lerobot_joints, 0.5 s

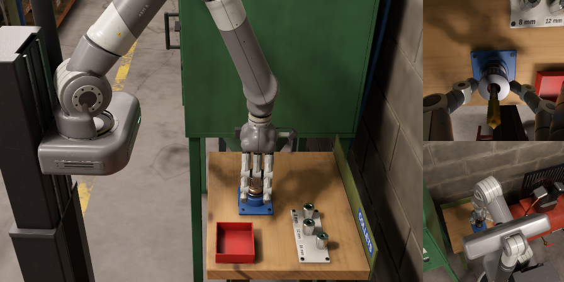R joints -25 35 -13 123 12 28 82, 486 106 106, 0 1 -100, -5 -100 -1, 54, tips 0 -40 176, 30 122 159, 0 37 178, -30 120 161. Torso joints 906. Camera 420 -1082 1028, -4 82 -56, 100 5 0
{"j1.pos": -25.1, "j2.pos": 34.9, "j3.pos": -12.9, "j4.pos": 123.0, "j5.pos": 12.4, "j6.pos": 27.9, "j7.pos": 82.2, "grip.pos": 35, "thumb_x.pos": 0.0, "thumb_y.pos": -39.7, "thumb_z.pos": 175.7, "index_x.pos": 30.3, "index_y.pos": 122.0, "index_z.pos": 159.4, "middle_x.pos": 0.0, "middle_y.pos": 37.4, "middle_z.pos": 178.1, "ring_x.pos": -30.3, "ring_y.pos": 120.0, "ring_z.pos": 161.1, "t1.pos": 906.2}

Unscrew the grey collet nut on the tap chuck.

{"j1.pos": -23.8, "j2.pos": 34.6, "j3.pos": -11.4, "j4.pos": 123.3, "j5.pos": 10.5, "j6.pos": 26.8, "j7.pos": 78.0, "grip.pos": 22, "thumb_x.pos": 0.0, "thumb_y.pos": -24.0, "thumb_z.pos": 171.7, "index_x.pos": 30.3, "index_y.pos": 113.3, "index_z.pos": 166.1, "middle_x.pos": 0.0, "middle_y.pos": 14.2, "middle_z.pos": 171.8, "ring_x.pos": -30.3, "ring_y.pos": 113.8, "ring_z.pos": 166.4, "t1.pos": 906.2}
